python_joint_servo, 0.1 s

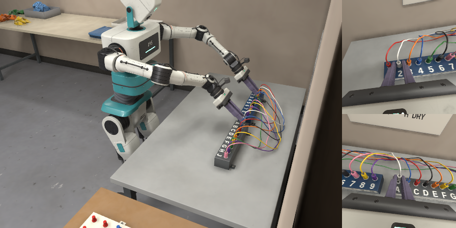R joints 88 9 -114 77 38 -58 96, 681 -22 86, 77 0 -64, 0 -100 -1, 15. L joints 77 52 -95 86 44 -41 57, 681 322 71, 71 0 -70, 0 -100 0, 23. Torso joints 383. Base. Camera 958 -1354 923, -39 76 -52, 90 44 -2
right.servo_j([1.544, 0.151, -1.981, 1.337, 0.662, -1.013, 1.673])
right.gripper.move(0.015)
left.servo_j([1.343, 0.905, -1.663, 1.500, 0.770, -0.724, 1.002])
left.gripper.move(0.023)
torso.move(0.383)
base.move(0.000, 0.000, 0.000)

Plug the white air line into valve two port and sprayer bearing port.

right.servo_j([1.542, 0.152, -1.982, 1.342, 0.656, -1.017, 1.678])
right.gripper.move(0.000)
